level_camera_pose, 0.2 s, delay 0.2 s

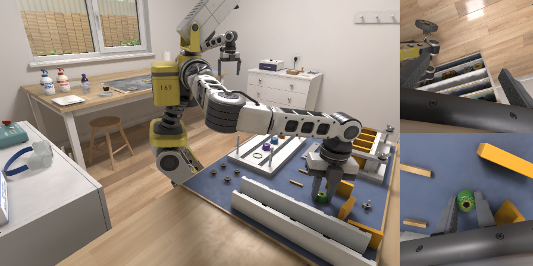R 345 424 498, 0 100 0, 97 0 -23, 26. L 179 252 1402, 0 100 0, 96 0 27, 110. Base. Camera 452, 0 42 91, 100 -1 0
R586606374500600500597500477026 L545563601500600500596500527110 B500500500

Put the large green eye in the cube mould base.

R584598386500600500598500482000
